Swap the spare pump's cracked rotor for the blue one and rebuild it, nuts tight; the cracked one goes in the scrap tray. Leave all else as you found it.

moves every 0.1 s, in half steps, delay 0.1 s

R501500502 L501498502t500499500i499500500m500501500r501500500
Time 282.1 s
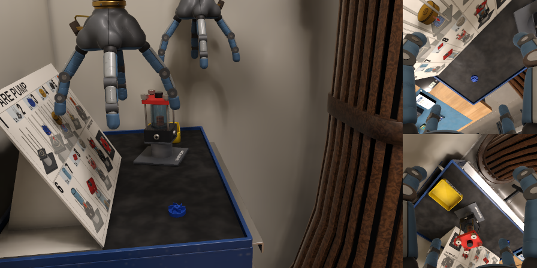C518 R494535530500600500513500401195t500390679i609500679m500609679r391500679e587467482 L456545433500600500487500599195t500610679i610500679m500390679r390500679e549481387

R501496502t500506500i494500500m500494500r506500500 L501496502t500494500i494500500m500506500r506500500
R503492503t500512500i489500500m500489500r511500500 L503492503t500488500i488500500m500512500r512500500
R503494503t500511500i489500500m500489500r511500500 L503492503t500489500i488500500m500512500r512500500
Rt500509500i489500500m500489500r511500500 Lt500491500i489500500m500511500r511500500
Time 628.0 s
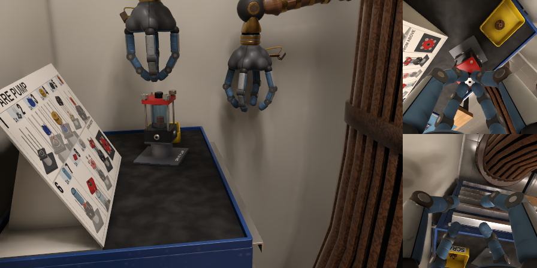C518 R533572542500600500458500409062t500460679i541500679m499541678r460500679e632470547 L465542502501600499482501598013t500516678i516499678m500484678r484500678e526479419

L495506509501478502500
L502502501502492501500
hold
hold
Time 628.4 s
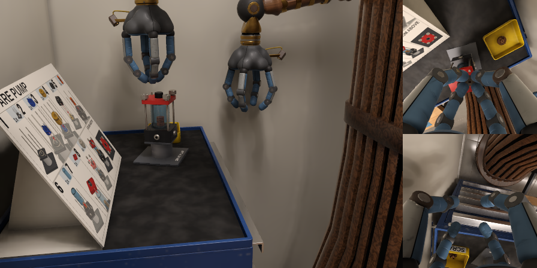C518 R533572542500600500458500409062t500460679i541500679m499541678r460500679e632470547 L463543504500600500467500594013t500516678i516499678m500484678r484500678e526479421

L502498499
hold
L502508499
L501524498
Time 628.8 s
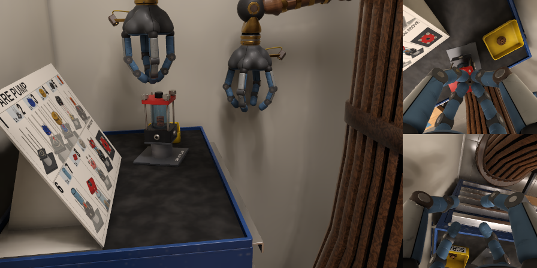C518 R533572542500600500458500409062t500460679i541500679m499541678r460500679e632470547 L463543504500600500467500594013t500516678i516499678m500484678r484500678e526479421

L501532498i487501492m500514492r514500492
L502530499
L504520499499522502500
L504508499499564502500
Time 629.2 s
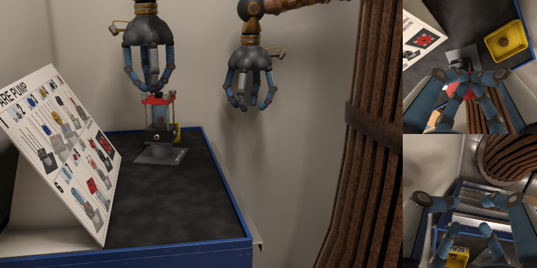C518 R533572542500600500458500409062t500460679i541500679m499541678r460500679e632470547 L463550504501600500469500595013t500516678i516500678m499484678r484501678e527479422

L502500499502576501500e481490487
L502502499502544501500
hold
L502500499500502500500
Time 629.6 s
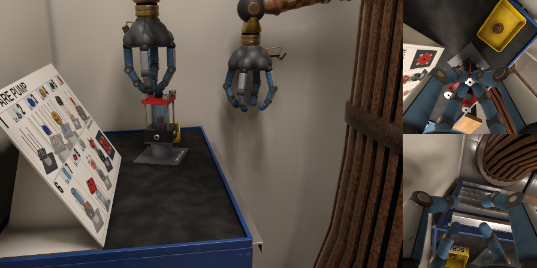C518 R533572542500600500458500409062t500460679i541500679m499541678r460500679e632470547 L463551504500600500508500600013t500516678i516499678m499484678r484501678e525478419

hold
hold
L502500499500542500500i487502493m502514492r514498492
L502500499500586500500
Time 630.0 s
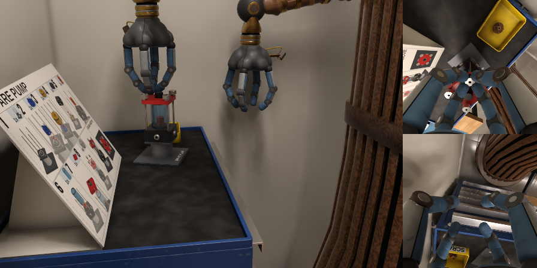C518 R533572542500600500458500409062t500459679i541500679m499541678r460500679e632470547 L463551504500600500512500599013t500516678i516499678m499484678r484501678e524478420

L502500499500602500500e471484484
L502500499500602500500
L501500498501604498500
L502500499501606498500e467480483
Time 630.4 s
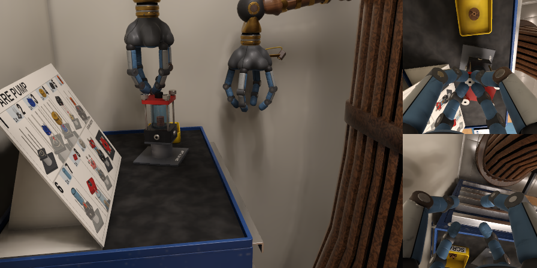C518 R533572542500600500458500409062t500460679i541500679m499541678r460500679e632470547 L463551504499600500577501563013t500516678i516500678m500484678r484500678e520475416

L502500499500606500500
L502500499500608500500
L502500499501608498500e464472486
L502500499501608498500
